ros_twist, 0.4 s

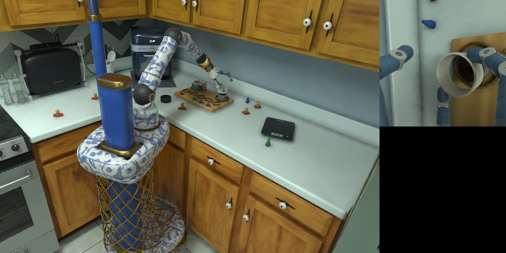R 647 -250 125, 33 -61 -72, -35 63 -69, 77, tips 0 -52 147, 38 22 147, -38 22 147. Base. Camera -1049 -700 795, 81 32 -50, 40 -92 4

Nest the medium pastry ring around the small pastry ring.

twist: {linear: {x: -0.015, y: -0.006, z: -0.003}, angular: {x: 0.00, y: -0.01, z: -0.02}}
gripper: {position: 0.062}
thumb: {thumb_x: 0.000, thumb_y: 0.000, thumb_z: 0.000}
index: {index_x: 0.000, index_y: 0.000, index_z: 0.000}
middle: {middle_x: 0.000, middle_y: 0.000, middle_z: 0.000}
cmd_vel: {linear: {x: 0.000, y: 0.000}, angular: {z: 0.000}}
